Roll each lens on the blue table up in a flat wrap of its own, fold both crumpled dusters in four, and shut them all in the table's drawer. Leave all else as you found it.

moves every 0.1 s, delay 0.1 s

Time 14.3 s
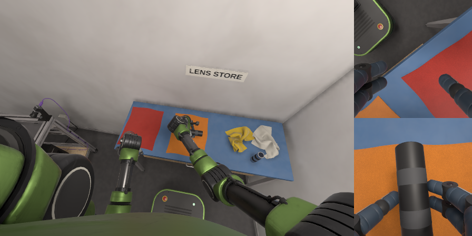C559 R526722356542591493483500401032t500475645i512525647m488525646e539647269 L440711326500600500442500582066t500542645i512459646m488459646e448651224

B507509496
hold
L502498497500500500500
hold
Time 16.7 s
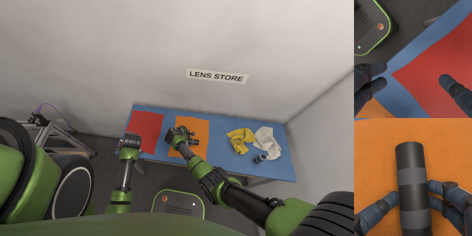C559 R520736347542591493484500401032t500475645i512525647m488525646e536647268 L440710327500600500442500582066t500542645i512459646m488459646e447651226

hold
R501500499
R501501499
hold
hold
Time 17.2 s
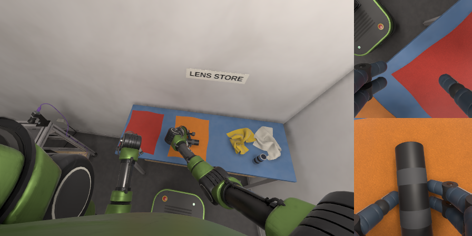C559 R520736347542591493484500401032t500475645i512525647m488525646e536647268 L440710327500600500442500582066t500542645i512459646m488459646e446651226

hold
R500500499
R500501499
hold
hold
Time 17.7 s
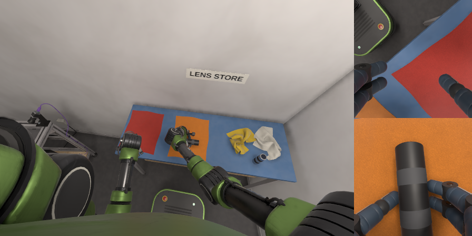C559 R520737347542591493484500401032t500475645i512525647m488525646e536647268 L440710327500600500442500582066t500542645i512459646m488459646e446651226

hold
hold
hold
R501500499
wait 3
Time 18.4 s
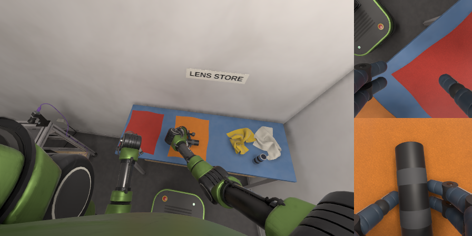C559 R520737347542591493484500401032t500475645i512525647m488525646e536647268 L440710327500600500442500582066t500542645i512459646m488459646e446651226

R500499499
Rt500516495i500483494m500484495
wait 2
R500500499
R500501499
hold
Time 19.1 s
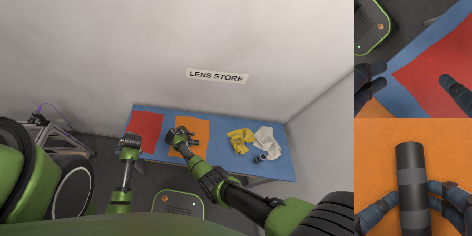C559 R520737347542591493484500401032t500475645i512525646m488525646e536647269 L440710327500600500442500582066t500542645i512459646m488459646e446651226

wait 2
R501500499t500513496i500487496m500488496
Rt500504499i500496499m500496499
Rt500499500i500501500m500501500
Rt500498500i500502500m500502500
Rt500497500i500503500m500503500
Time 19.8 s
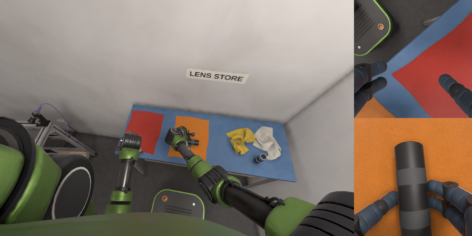C559 R520737347542591493484500401034t500474645i512526646m488525646e535647269 L440710327500600500442500582066t500542645i512459646m488459646e446651227

Rt500496500i500504500m500504500
Rt500492500i500508500m500508500
hold
hold
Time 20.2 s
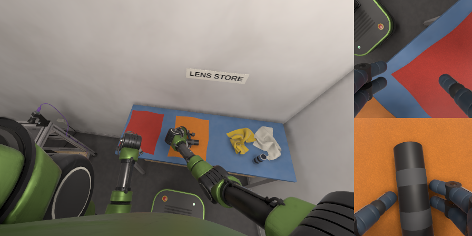C559 R520738347542591493484500401044t500469645i512530646m488530646e535647269 L440710327500600500442500582066t500542645i512459646m488459646e446651226

hold
hold
hold
R497492499 L504500500500502500500t500499500i500501500m500501500
R493484500 L509501500500504500500
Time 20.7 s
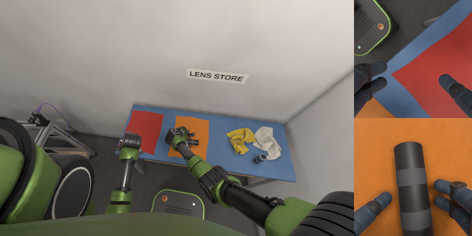C559 R520738347542591493484500401053t500464645i512535646m488534646e535647269 L440710327500600500442500582066t500542645i512459646m488459646e446651227

R490475500500500502500 L520503501500508500500t500494500i500504500m500504500
R491471498501500504500 L531506501500512500500t500496500
R500474492501500507500t500504500i500497500m500497500 L542510501500516500500t500494500i500504500m500504500
R510481486501500509500t500502500i500498500m500498500 L549513501500518500500t500488498i500510499m500510499
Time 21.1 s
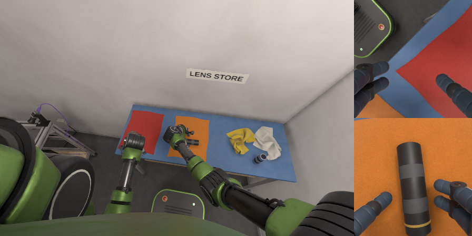C559 R518730347539592494484500401052t500465645i512534646m488534646e538649265 L447712328500600500451500587058t500537645i512463646m488463646e444651227

R520488479501500510500t500505500i500496500m500496500 L553515501501518500500t500498500i500502500m500502500
R525493475502500511500t500501500i500498500m500498500 L554516501501517500500t500494500i500505500m500505500
R527495472502500511500t500505500i500497500m500497500 L554517502501517500500t500505502i500498501m500498501
R527497472502500511500t500500501i500500501m500500501 L553519501500517499500t500502501i500500501m500500501
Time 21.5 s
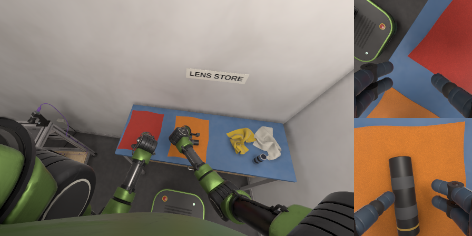C559 R522727342530595495484500401046t500468645i512532646m488531646e544652256 L461717329499600500467499594046t500531645i512467646m488467646e439652230

R524499473502500511500t500503500i500497500m500498500 L552521501500518499500
R522502475502500511500t500500501i500499500m500499500 L552523502500519499500t500499500
R519507476502500512500t500499500 L550525502500520499500t500495499i500503499m500503499
R517513477502500512500t500499500i500499500 L550526503500520499500t500497500i500504500m500504500
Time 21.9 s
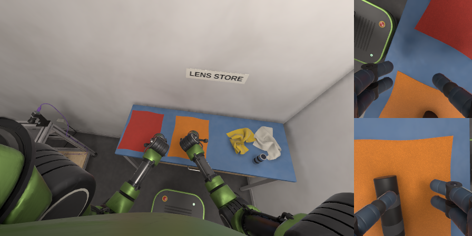C559 R529727334518598497484500401042t500470646i512530647m488530647e553655243 L477723330499600500485499599049t500533646i512467647m488467647e437653237

R516519478502500512500 L548529502500520499500t500494499i500505499m500505499
R514522479502500511500 L546529502500520500500t500499500i500502500m500502500
R511521482502500510500 L538526501500517500500i500501500m500501500
R508517486 L528519501500513499500
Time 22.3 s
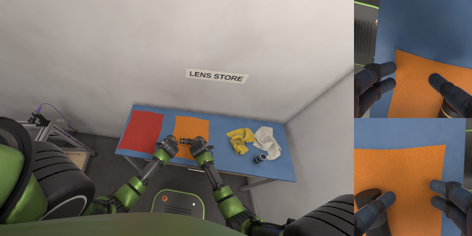C559 R534733327505600499484500401043t500469646i512529647m488530647e557655233 L492732331499600500507500600041t500529645i512471646m488471646e440654245

R504511491501500505500 L516512500500508499500
Lt500501500
hold
hold
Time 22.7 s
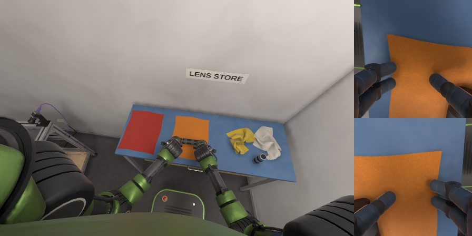C559 R535736325500600500484500401043t500469646i512529647m488530647e558655229 L497736331500600500516500599042t500530645i512471647m488471647e443655249

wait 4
R500499499
hold
hold
R500502500 L500502500
R500505500 L500505501
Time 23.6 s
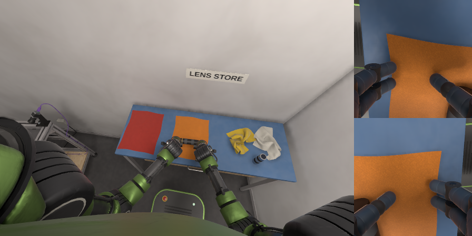C559 R535736325500600500484500401043t500469646i512529647m488530647e558655229 L498736331500600500516500599042t500530645i512471647m488471647e443655249

R500507501 L500507501
R500508501 L500507501
L500505500
hold
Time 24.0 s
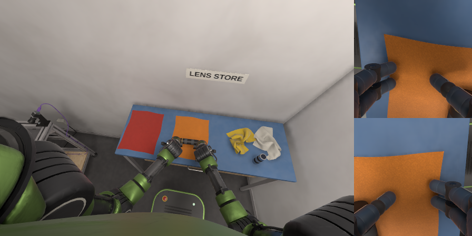C559 R535738325500600500484500401043t500469646i512529647m488530647e558655230 L498738331500600500516500599042t500530645i512471647m488471647e443655250

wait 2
R500500499 L500501499
R500501499
R500502499 L500502500
R500503499 L499503499
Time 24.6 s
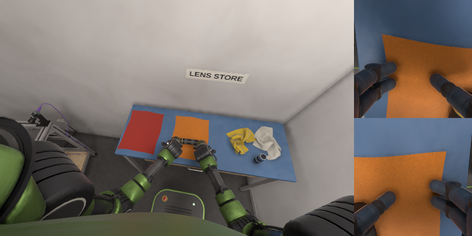C559 R535739325500600500484500401043t500469646i512529647m488530647e558655230 L498739332500600500516500599042t500530645i512471647m488471647e444655251

hold
Ri500501500
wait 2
R500502500t500502499i500499500m500499500 L500502500t500497500i500502500m500502500
R500501501t500507498i500496499m500495499 L500501501t500490498i500507499m500507499
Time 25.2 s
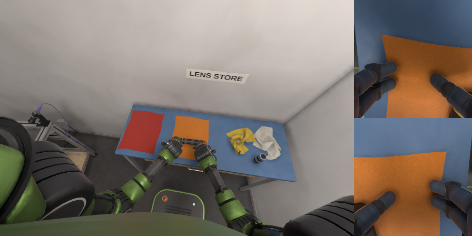C559 R535740326499600500484500401043t500469646i512529646m488530646e558655231 L498739332500600500516500599042t500530645i512471646m488471646e444655251

R501501502t500501500i500500501m500500501 L500501502t500484495i500512497m500512497
R501501502t500505499i500497500m500496500 L500501502t500483495i500514497m500514497
R501501502t500501501i500498501m500498501 L500501502t500487496i500512497m500512497
R501501501t500503501i500496501m500496501 L500500502t500495499i500506499m500506499
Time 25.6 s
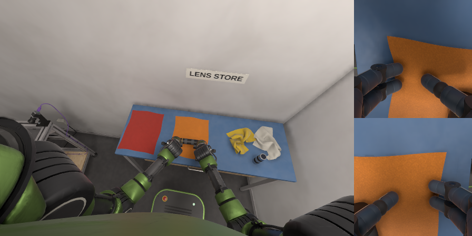C559 R535739326499600500484500401038t500473645i512528646m488528646e558655231 L498740332500600500516500599018t500516641i512481644m488481644e444655251

R501501501t500503501i500496500m500496500 L500499502t500510505i500494503m500494503
R501501501t500504500i500495500m500495500 L500499502t500510505i500493503m500493503
R501502502t500504500i500495500m500495500 L501499502t500508504i500495503m500495503
R501501502t500503499i500498500m500498500 L500500502t500501502i500500502m500499502
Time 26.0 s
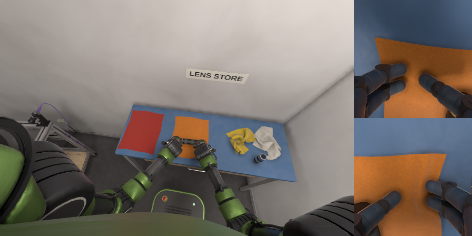C559 R535739327499600500484500401028t500477645i512523646m488523646e557655232 L498740333500600500516500599019t500518644i512482645m488482645e445655252

R501501502t500510497i500493498m500493498 L500501502t500497499i500502500m500502500
R501501502t500516494i500489496m500489496 L500501503t500489496i500508497m500508497
R501501503t500515494i500488496m500488496 Lt500484493i500513495m500513495
Rt500508497i500493498m500492498 L501500503m500511497
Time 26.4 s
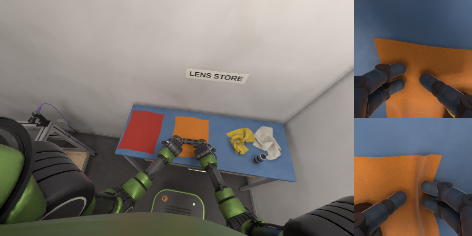C559 R536740328499600500484500401012t500487643i512516645m488516645e557655233 L498740334500600500516500599014t500515644i512484645m488484645e445655252

R500499502t500493505i500504503m500504503 L501499502t500492497i500507498
R500499501t500493506i500503504m500503504 L501499502t500509506i500494504m500494504
R500499502m500502503 Lt500510506m500494504
R500500502t500501502i500498502m500498502 L500500502t500503502i500499501m500499501
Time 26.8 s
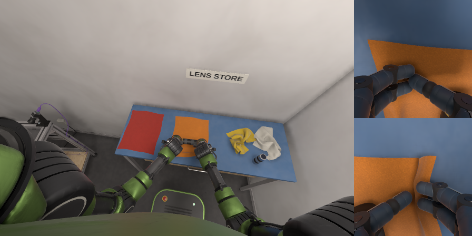C559 R536740328500600500484500401007t500488644i512513645m488513645e557655233 L498740335500600500516500599000t500505640i512493643m488493643e445655253

R500501502i500497501m500497501 L500500502t500504501i500497501m500498501
R500501502t500506498i500496499m500496499 L500500503t500496499i500503499m500503499
R501502502t500513494i500490496m500490496 L500500503t500491497i500507498m500507498
R501501502t500517491i500487494m500487494 L500500502t500487494i500510496m500510496
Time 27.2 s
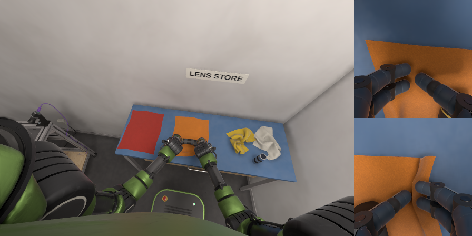C559 R536739330500600500484500401003t500490645i512511646m488510646e557655234 L498740336500600500516500599005t500511644i512489645m488490645e446655254

Rt500513493 Lt500489495i500509497m500509497
Ri500491496m500490496 Lt500492497i500507498m500507498
R500500499 Lt500507505i500496503m500497503
Lt500504505i500499503m500499503
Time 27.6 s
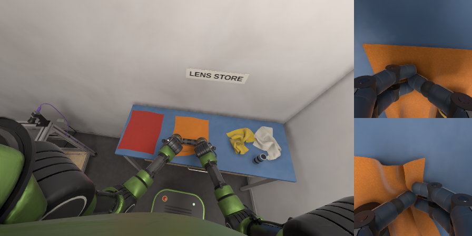C559 R536740330500600500484500401000t500495643i512507645m488507645e557655234 L498740336500600500516500599000t500503641i512495644m488496644e446655254

Lt500502503m500501502
Lt500498501i500502501m500502501
Lt500497501i500504501m500504501
Lt500496500i500504500m500505500
